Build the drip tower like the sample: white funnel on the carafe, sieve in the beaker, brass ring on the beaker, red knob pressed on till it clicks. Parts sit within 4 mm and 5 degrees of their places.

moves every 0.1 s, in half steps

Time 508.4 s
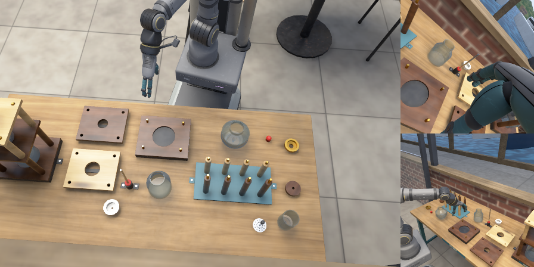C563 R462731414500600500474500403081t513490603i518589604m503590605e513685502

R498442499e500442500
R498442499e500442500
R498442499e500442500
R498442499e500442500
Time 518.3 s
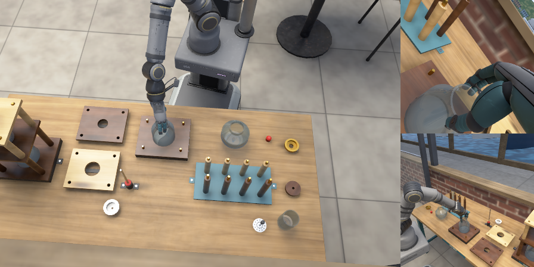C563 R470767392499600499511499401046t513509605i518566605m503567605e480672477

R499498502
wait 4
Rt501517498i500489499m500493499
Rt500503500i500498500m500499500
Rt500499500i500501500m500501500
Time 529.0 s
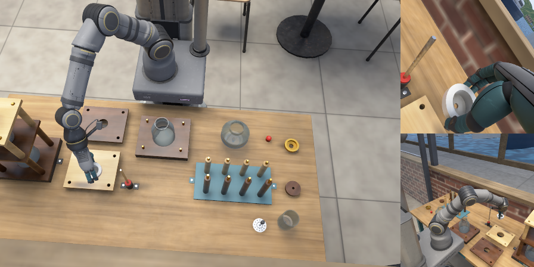C563 R413758344500600500524500403050t513507605i518570605m503570605e430677435

R473434560500528500500
R483460537
hold
hold
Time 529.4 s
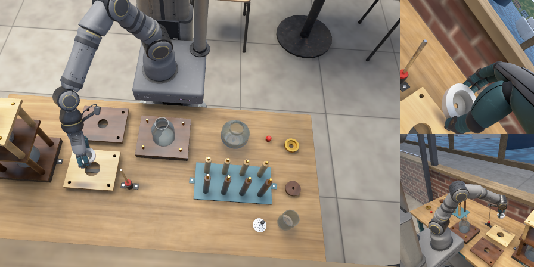C563 R410750352500600499511499401050t513507605i518570605m503570605e437671441

R500500500503500500500
hold
hold
hold
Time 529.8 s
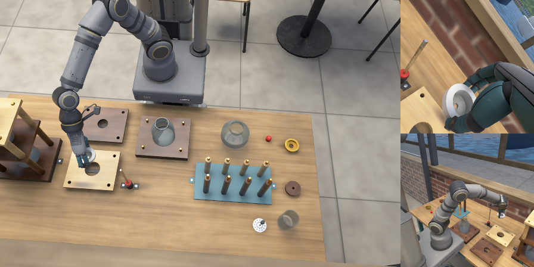C563 R410750352500600500511500401050t513507605i518570605m503570605e437671441

hold
hold
R500500497
hold
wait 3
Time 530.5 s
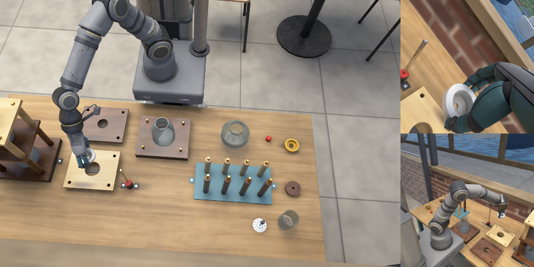C563 R410750352500600500511500401050t513507605i518570605m503570605e437671441

B499503500
B494510500
B488521500
B481533500
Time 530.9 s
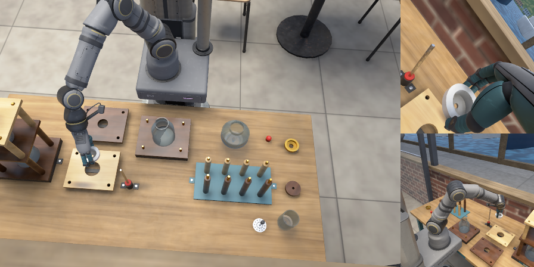C563 R415750354500600501511500401050t513507605i518570605m503570605e440671443

B476544500
B472552500
B469557500
B467560500
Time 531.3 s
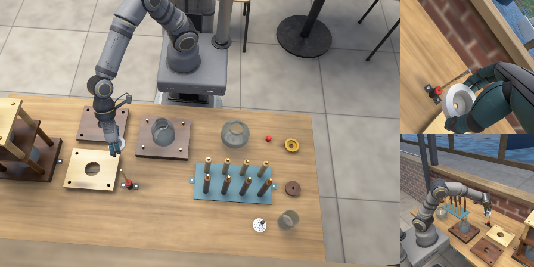C563 R437750365500600500511500401050t513507605i518570605m503570605e461671452

B466561500
B468559500
B470554500
B474548500
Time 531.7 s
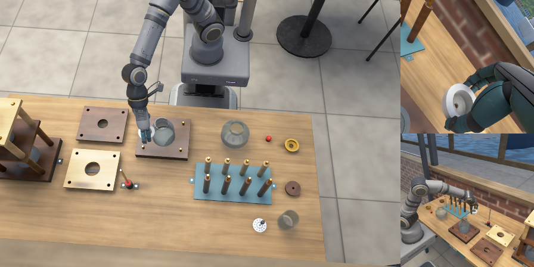C563 R461750376500600500511500401050t513507605i518570605m503570605e485671464

B479539500
B485528500
B491516500
hold
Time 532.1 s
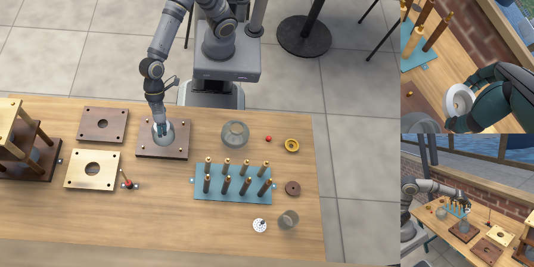C563 R472750381500600500511500401050t513507605i518570605m503570605e498671470

hold
hold
hold
hold
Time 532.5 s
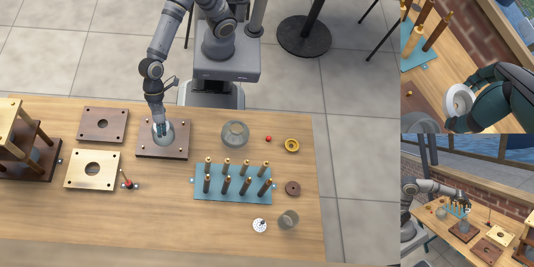C563 R471750381500600500511500401050t513507605i518570605m503570605e498671470

R496514525500510500500
R493530547500522500500
R489540564500530500500t502521498i498487499
R489538562500528500500
